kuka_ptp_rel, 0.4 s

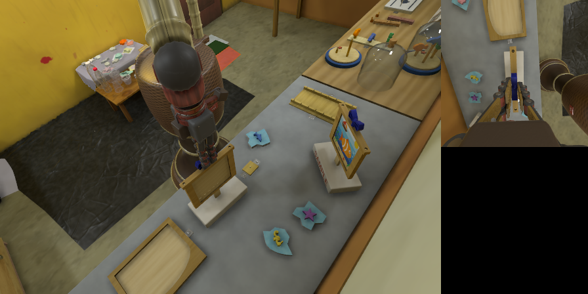R joints 33 11 28 87 0 53 63, 531 -319 1064, -1 -1 -100, -99 12 1, 13. Torso joints 262. Base. Camera 853 -519 1577, -48 38 -79, 74 66 -13

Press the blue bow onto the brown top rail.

PTP_REL {A1 0.00, A2 0.56, A3 0.93, A4 0.43, A5 -0.01, A6 -1.86, A7 0.00}
GRIP(5.5)
